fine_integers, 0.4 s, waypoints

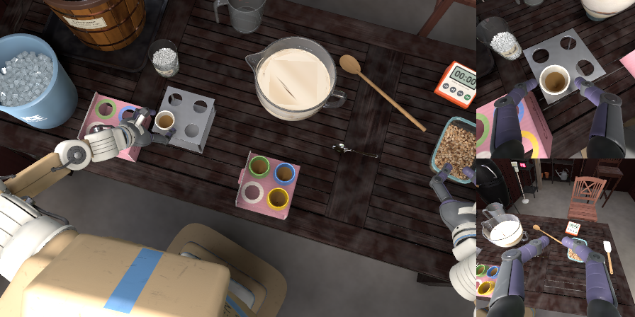R 550 -318 471, 81 30 -50, 35 -94 0, 20, tips 0 -19 146, 0 18 147. L 392 346 141, 65 -13 -75, -19 -98 0, 62, tips 0 40 147, 0 -39 147. Base. Camera 155 -59 1389, 20 13 -97, 52 -85 -1
54980,-31844,47148,-25377,-4534,-14684,2029,0,-1881,14573,0,1809,14671,39205,34615,14117,28561,-2789,10914,6169,0,3971,14651,0,-3857,14690,0,0,0

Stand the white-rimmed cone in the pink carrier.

54937,-31844,47168,-25372,-4539,-14690,2012,0,-1868,14569,0,1802,14675,40134,34567,12526,28583,-2779,10922,6233,0,4000,14653,0,-3903,14693,11,3,-1
